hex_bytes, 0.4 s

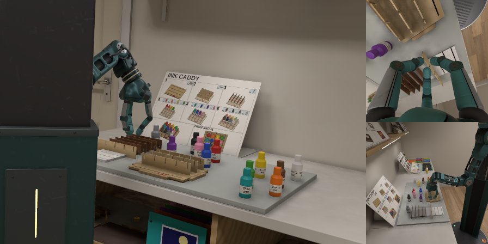R -135 294 1461, -1 100 -1, -100 -1 4, 17, tips 0 -17 153, 14 8 153, -15 9 153. Base. Camera 405, 1 17 98, 100 -7 0

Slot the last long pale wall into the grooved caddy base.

597A979078357D1801E2F800800800800800800800800800800800800
